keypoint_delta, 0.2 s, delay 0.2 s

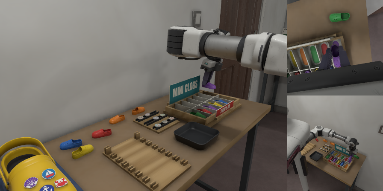R 300 290 992, -17 97 18, 72 0 69, 21. Base. Camera 385, -1 33 94, 100 3 0

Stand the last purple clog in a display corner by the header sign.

R499522499516501513486500485 B500500500
